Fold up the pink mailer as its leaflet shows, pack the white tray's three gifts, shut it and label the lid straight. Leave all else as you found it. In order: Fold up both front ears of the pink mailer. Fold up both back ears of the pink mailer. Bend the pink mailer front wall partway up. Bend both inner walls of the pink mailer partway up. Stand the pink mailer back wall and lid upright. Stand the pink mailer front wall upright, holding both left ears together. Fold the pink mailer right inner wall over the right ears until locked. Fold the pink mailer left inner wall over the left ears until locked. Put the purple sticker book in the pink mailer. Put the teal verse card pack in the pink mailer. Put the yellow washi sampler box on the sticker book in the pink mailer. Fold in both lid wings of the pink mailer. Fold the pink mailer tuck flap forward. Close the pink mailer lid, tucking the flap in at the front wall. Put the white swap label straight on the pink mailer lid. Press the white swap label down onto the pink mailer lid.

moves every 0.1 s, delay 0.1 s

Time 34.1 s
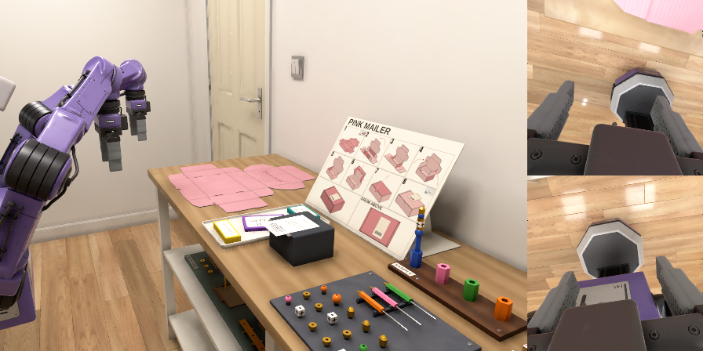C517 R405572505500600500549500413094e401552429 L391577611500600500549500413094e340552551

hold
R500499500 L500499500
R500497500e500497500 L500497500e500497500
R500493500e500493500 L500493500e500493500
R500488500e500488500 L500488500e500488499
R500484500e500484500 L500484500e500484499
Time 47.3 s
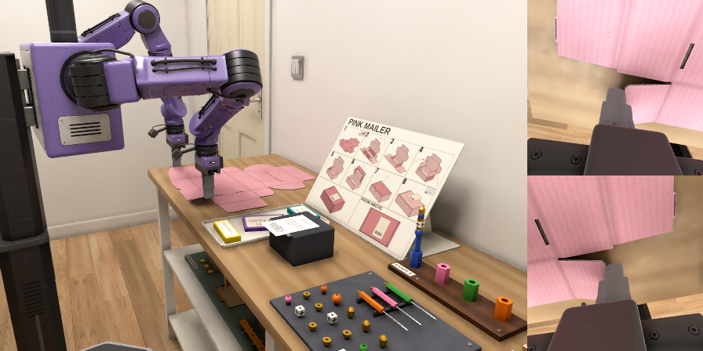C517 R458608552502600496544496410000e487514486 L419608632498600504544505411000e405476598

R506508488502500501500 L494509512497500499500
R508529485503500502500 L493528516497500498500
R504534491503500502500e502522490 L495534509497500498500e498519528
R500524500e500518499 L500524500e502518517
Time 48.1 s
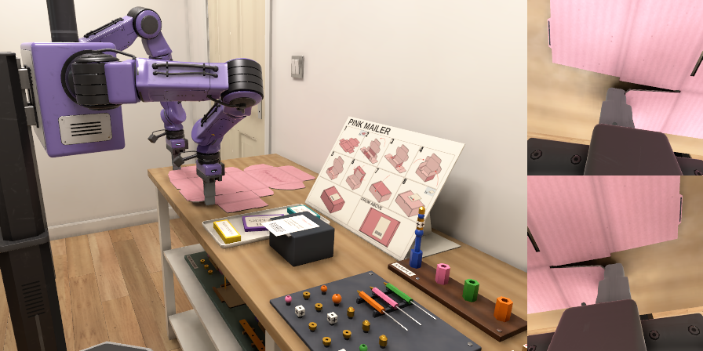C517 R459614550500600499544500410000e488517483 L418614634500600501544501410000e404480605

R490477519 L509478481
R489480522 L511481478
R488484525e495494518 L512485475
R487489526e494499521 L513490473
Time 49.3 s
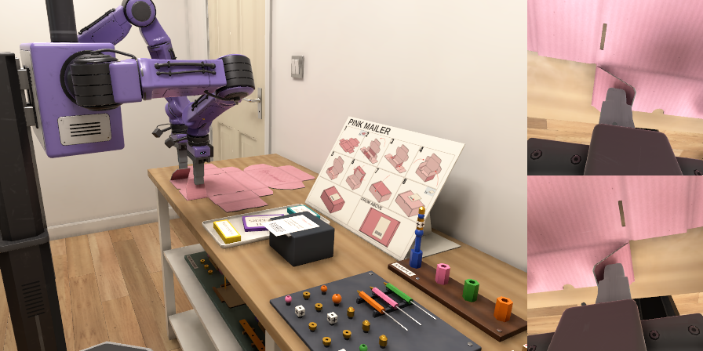C517 R448608573496600508544509410000e482519501 L429608610504600493544492411000e406476594

R496520509e495518507 L504520491
R497516505e496513506 L503515495
R499504501 L500504499
R502489496 L498488504
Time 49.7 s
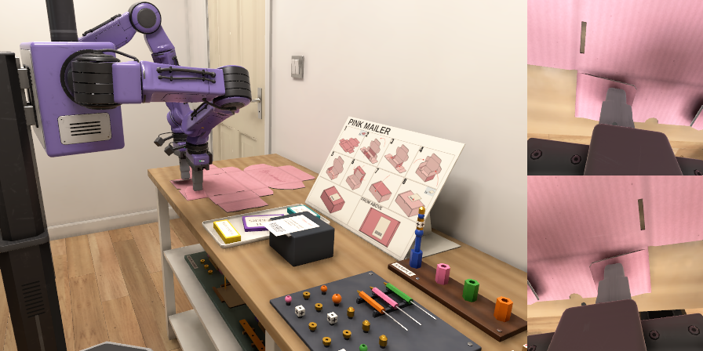C517 R446615577495599509544510411000e480524503 L431615607504599491544490411000e408480597

R505475489499500500500 L495475510501500500500
R508470483498500499500 L491470516503500501500
R511470477496500498500e508478482 L488471522504500502500e492486490
R513475473495500498500e508480480 L487475526505500503500e493483486
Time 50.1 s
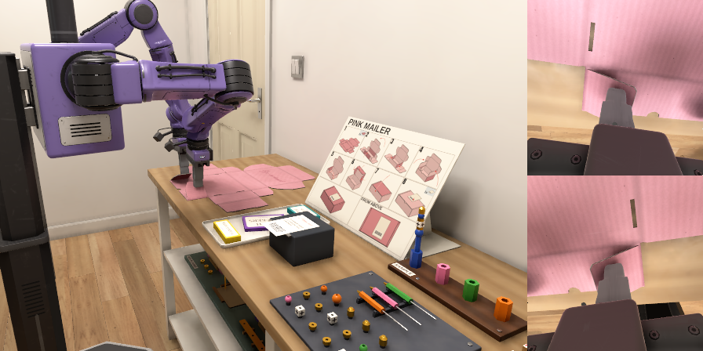C517 R448607573496600508544509411000e483517498 L429607611504600492544491411000e404473594

R515480471494500497500e508483479 L486480529505500503500e495488490
R515485470494500497500 L485484530506500503500
R525488475495500498500 L494487534
R540489485 L512489541503500501500
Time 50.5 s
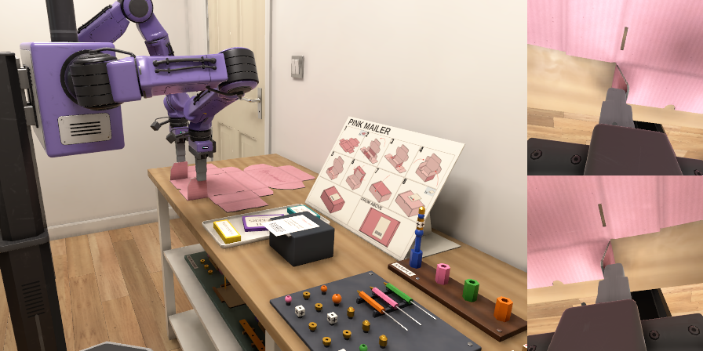C517 R453600563499600502544502410000e485511491 L424600621501600498544498410000e402470591

R555493496e506501479 L531494546
R565502505e504508487 L543502549
R568509509e503516492 L548509549
R568513510e501517500 L549513548
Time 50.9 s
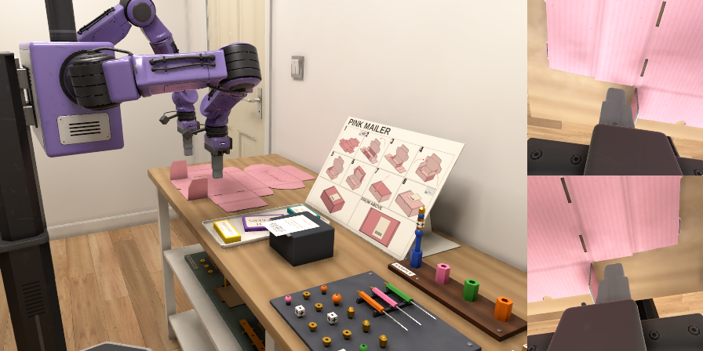C517 R471599562499600500544500410000e487513485 L434599636500600500544500410000e407478596

R566514511500500499500e500518505 L548515546
R563517511 L547517543501500500500
R558521512499500498500 L545520539502500500500
R553525513498500498500e491525525 L543525534503500501500
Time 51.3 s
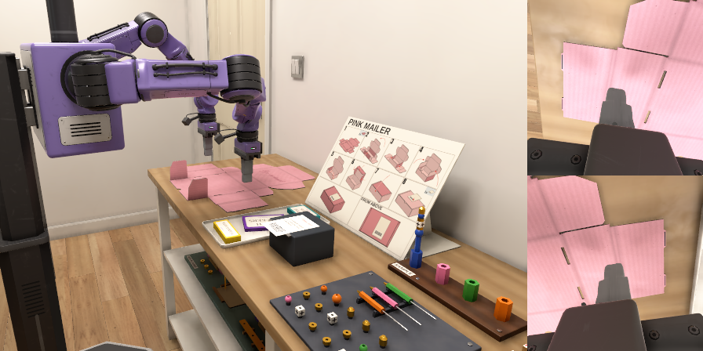C517 R493604565499600500544500410000e486519488 L450604651499600500544500410000e412494604

R540523512e491525524 L534523525
R523515508e493517515 L520516514
R509507503 L508507506
hold
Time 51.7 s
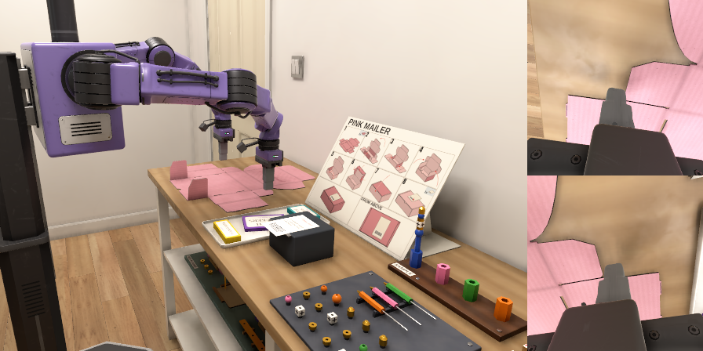C517 R506611569500600497544498410000e484525494 L461611659498600502544503410000e413508608

hold
hold
hold
hold
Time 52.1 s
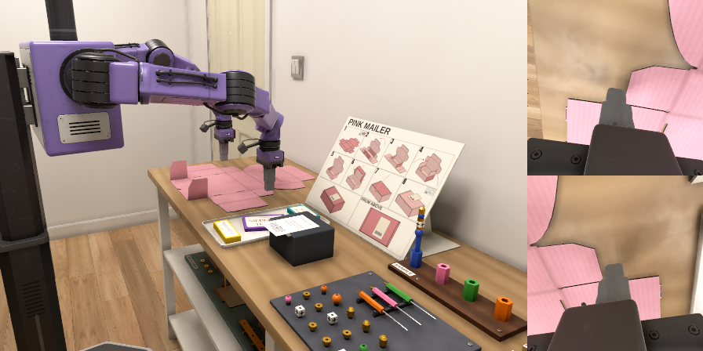C517 R505611569501600498544498410000e484525494 L461611659499600502544503410000e413508608

R499510503 L501510500
R498519505 L502519500
R498522506 L502523499
R498518506 L502519499
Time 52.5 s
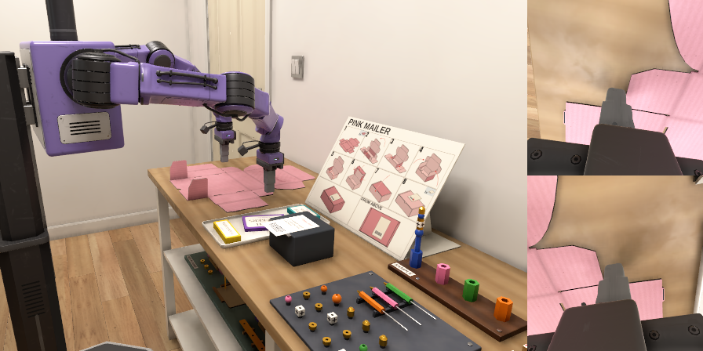C517 R505615569501600498544498410000e482528497 L461614659499600502544503410000e413513609

R498510505 L502511498
R497504504 L502504495
R496501506500500500500 L503501493
R497500507 L504500492
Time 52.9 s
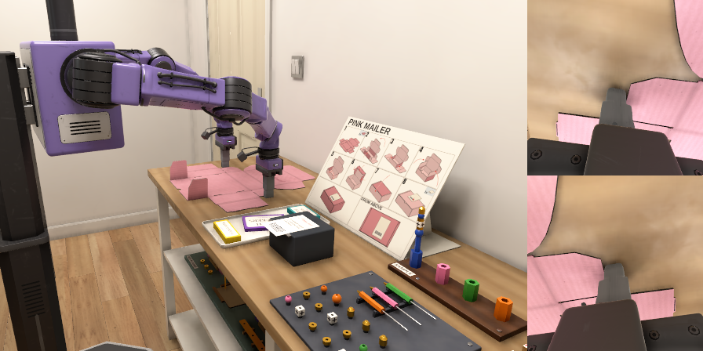C517 R505618571501600498544498410000e481529499 L462618658499600503544503410000e414515609

R497498507 L503498494
R498495506 L503496495
R497491506 L503492495
R496486506 L503487494
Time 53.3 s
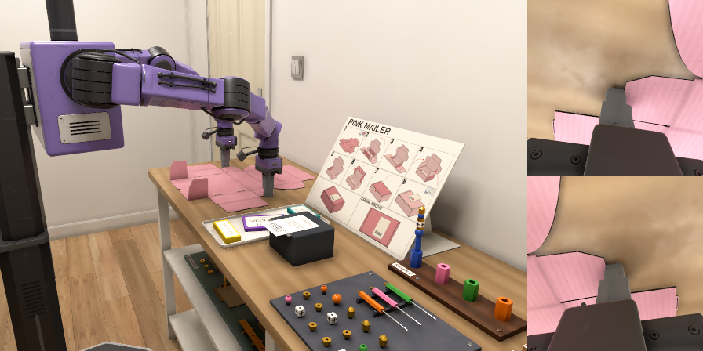C517 R505617572501600496544496410000e481529500 L462617658498600503544504410000e414513608

R495482507 L504483492
R493480509e502492500 L505480490
R493478512e501493503 L507479488
R493479513 L507480487
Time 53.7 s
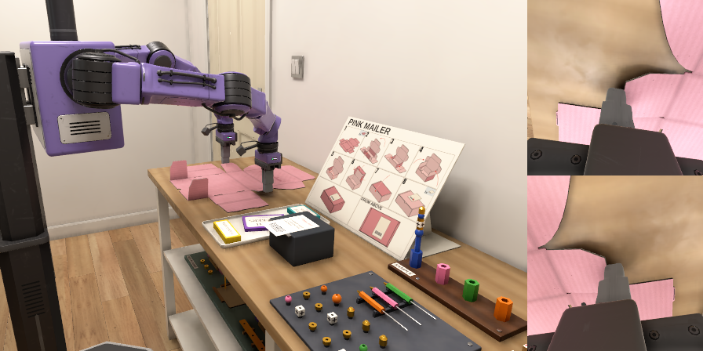C517 R504611573502600496544496410000e482526500 L463611656498600504544504410000e415508606

R498486503 L502487496
R504497492 L496499508
R508519485502500501500 L493520515498500499500
R507534487503500501500 L494534515497500498500
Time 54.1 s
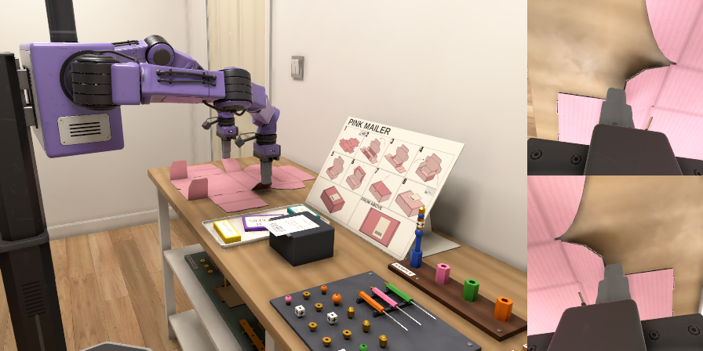C517 R504608573501600497544497410000e483524498 L463608656498600503544503410000e414507607

R501531496e498519496 L498531504
R497515505 L502515496
R495495510 L505495490
R494482510 L505482488e505484488
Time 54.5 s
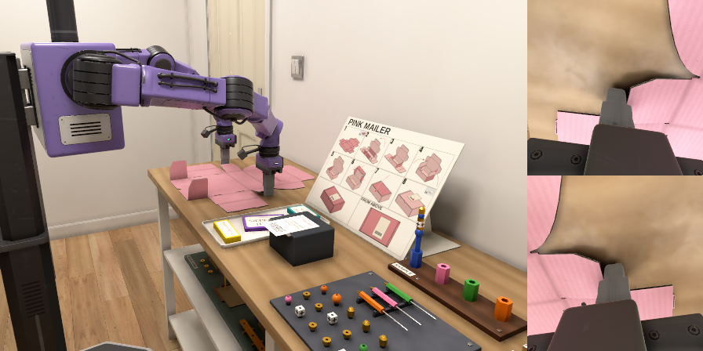C517 R504616572500600499544499410000e482529498 L462616658500600500544500410000e413512609

R493475513 L507476485
R491476517 L508476482
R489478521 L510479479
R488482523 L511483477
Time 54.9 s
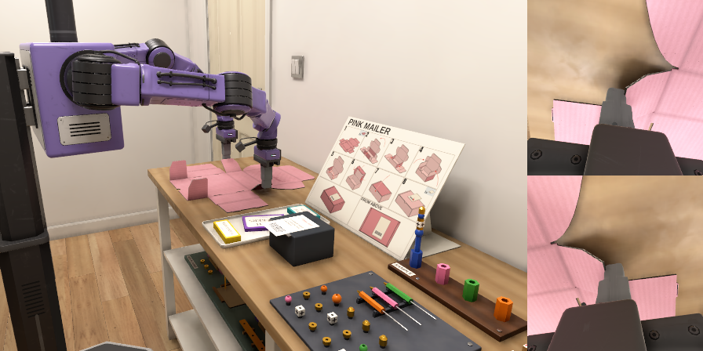C517 R503609576501600499544499410000e481525501 L464608654500600501544501410000e415505605

R487486526 L512488475
R487491527 L513492474
R487495528502500501500 L514494472498500499500
R485499529504500502500 L514498470496500499500
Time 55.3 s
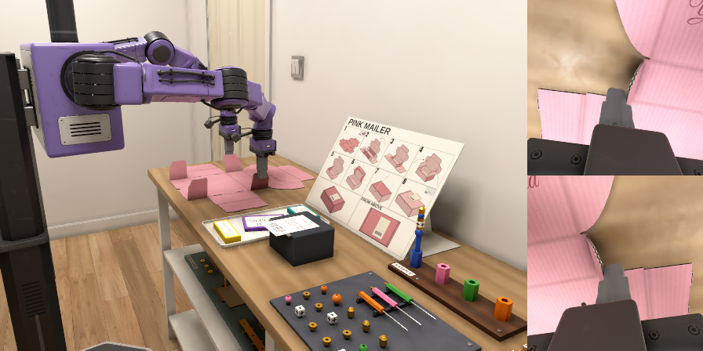C517 R498604584500600499544499410000e477524508 L468604645500600500544500410000e416501599

R485505528505500503500e485511518 L514504471495500498500
R486510527506500503500e486515516 L514510473494500497500
R489515524506500502500 L512516476494500497500
R490520520506500502500 L510520479495500497500
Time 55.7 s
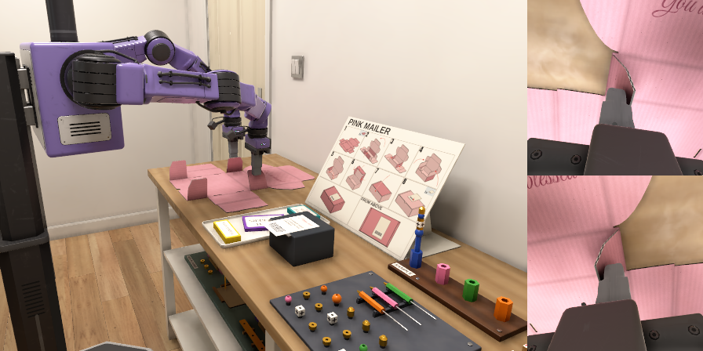C517 R494606594497600505544506410000e472528514 L473606636503600495544494410000e417502598

R492522516 L507522484496500498500
R494522511 L505521489498500499500
R496518507 L503518493
R499511504 L502511497
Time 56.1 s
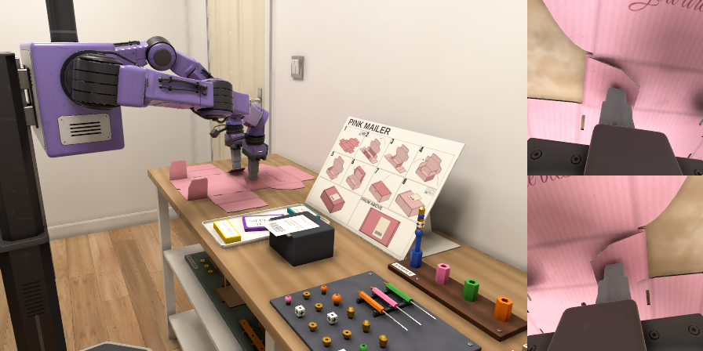C517 R491613599496599509544510411000e467533518 L475613631505599491544490411000e418508598

R501496499 L499497501
R504481493 L497482506
R507471486498500499500 L493472514502500501500
R509469480496500499500e521481479 L490469520504500502500
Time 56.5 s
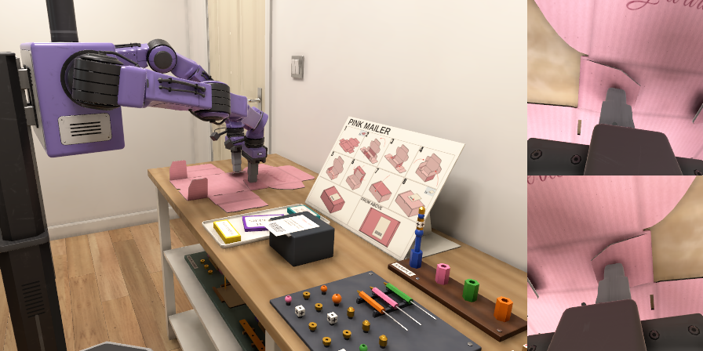C517 R491612599496599509544510411000e468532518 L475613631505599491544490411000e418507598

R512473475495500498500e520482478 L487472525505500502500
R514477472495500498500 L486477528505500503500
R515482470495500497500 L485482530505500503500e497491502
R511486469495500498500 L484486527505500503500
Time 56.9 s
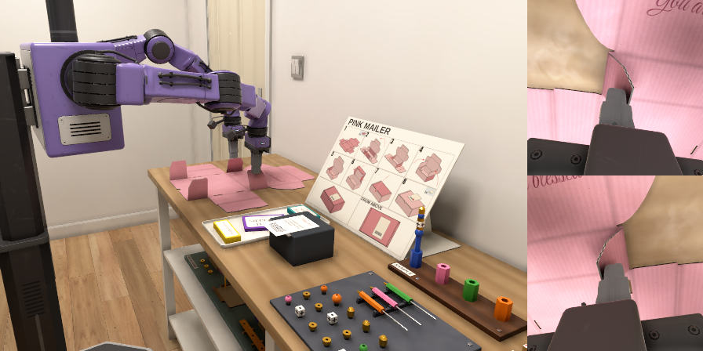C517 R496602590498600504544505410000e477524508 L471602640502600496544496410000e416499599

R492484469496500499500 L480486509503500501500
R469483468e518477467 L477485487500500500500
R448486468e515477468 L479487466497500498500e489461488
R436492470499500500500e511481474 L485491453495500498500e489467489
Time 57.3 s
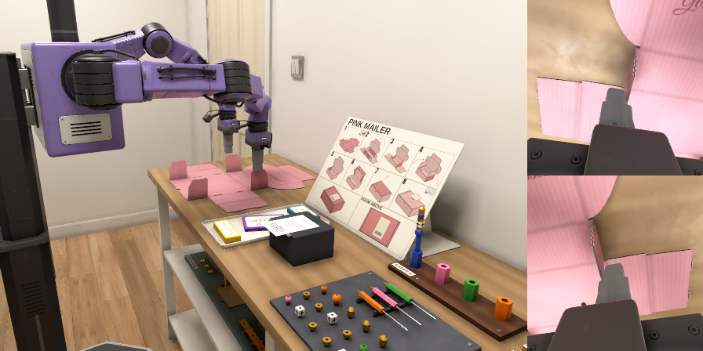C517 R494598581500600500544500410000e482519501 L466598643501600499544499410000e415494598

R432497472e507484482 L493499448493500497500e488475496
R432500474e504486487 L499505447491500497500
R432501474e501485494 L503512448490500496500
R431502474e499486499 L505516448490500496500
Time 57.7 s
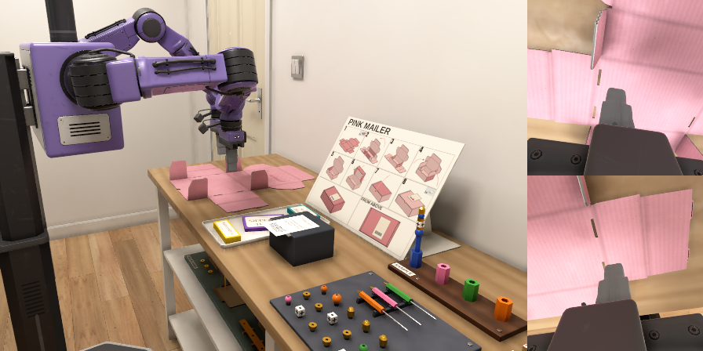C517 R470596571501600500544500410000e485511493 L462597625505599491544490411000e411483595

R431501473e497487504 L506518449490500495500
R432502474e496491508 L507520451490500495500
R437512479e493500517 L507521453490500495500
R446522486e492508522 L507521456490500495500
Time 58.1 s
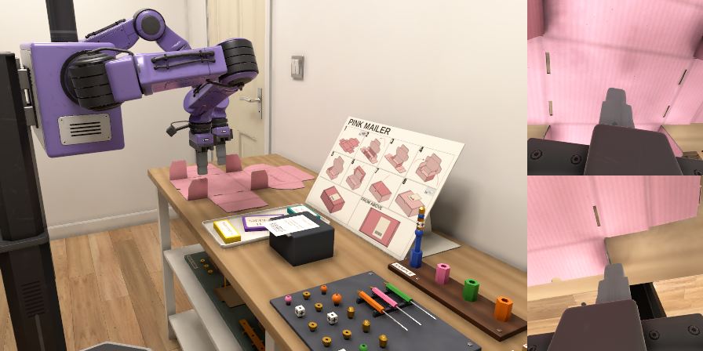C517 R447596562500600500544500410000e484508495 L464604608510597480543477413000e412485595

R464521492e494510517 L505515469
L503508483
R494504499 L501502494
hold
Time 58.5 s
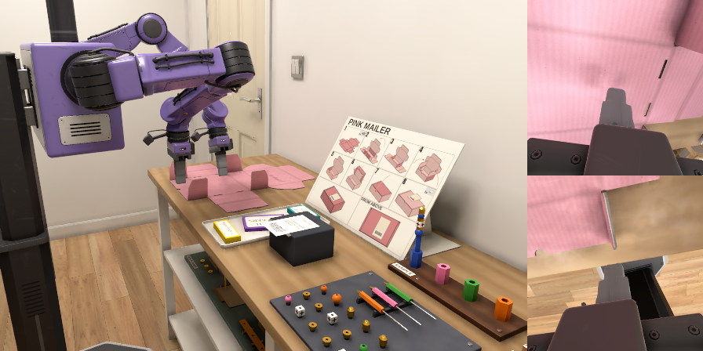C517 R436602559500600500544500410000e482510500 L466608598513595473542470414000e412488597

hold
hold
hold
hold
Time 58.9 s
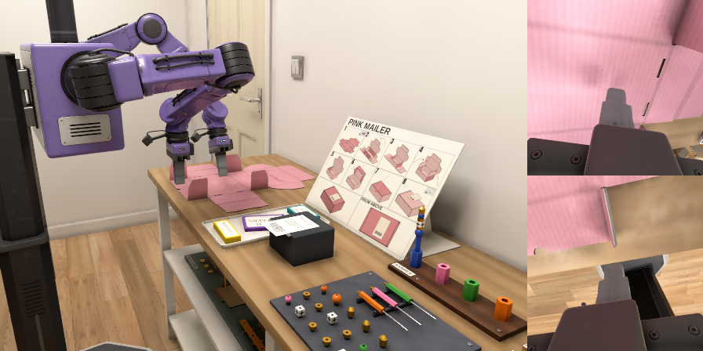C517 R435602559500600500544500410000e482510500 L466608598513595473542470415000e412488597

hold
L499501500
hold
hold
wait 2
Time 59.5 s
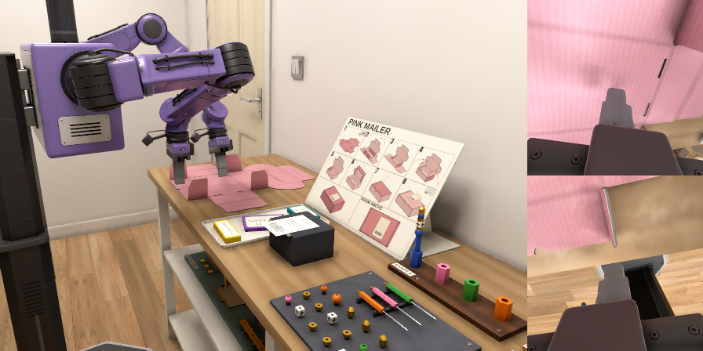C517 R435602559500600500544500410000e482510500 L465609598513595473542470415000e412488597

R500509499 L500507500
R501517498 L500515500
R503520499 L500520500
R505516501 L500521500
R506509503 L500520499
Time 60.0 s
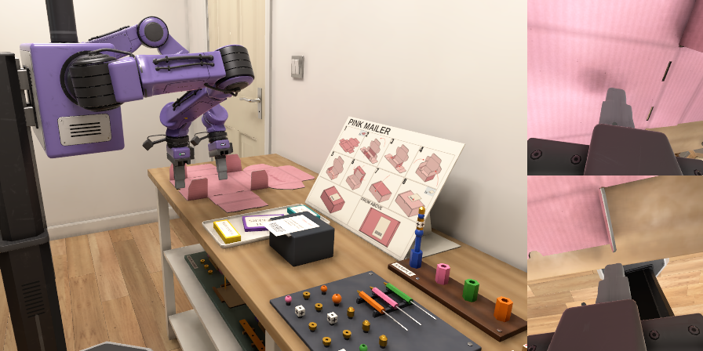C517 R436607559500600500544500410000e482513501 L465613598513595473542470415000e414492598

R507503503 L500518499
R508497504e502503496
R510493504e503498494 L499509500499500500500
R514489507e502496495
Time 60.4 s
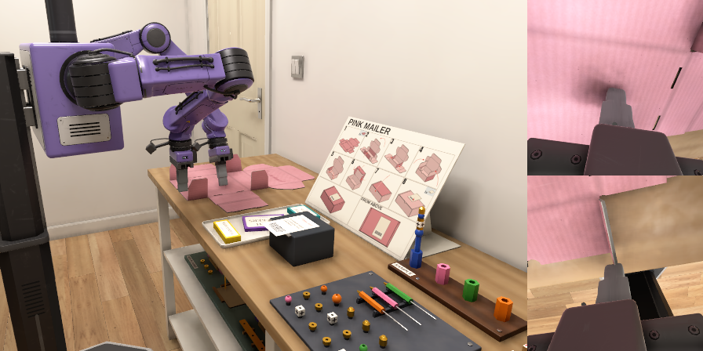C517 R438608560500600500544500410000e482514500 L466617598514595473542469414000e414495599

R517486509e503493493
R520486511
R524486512
R527489514500500500500 L499509499500500501500
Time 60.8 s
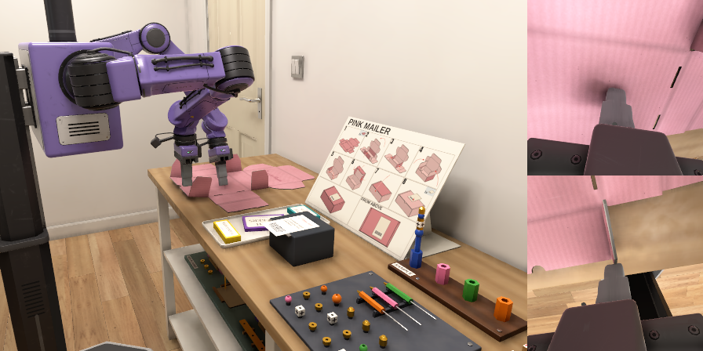C517 R442603562499600500544500410000e483512498 L466616598515595472542469415000e414495600

R529491515500500501500
R530495515498500503500e502505496
R531498515497500505500
R531503515496500507500
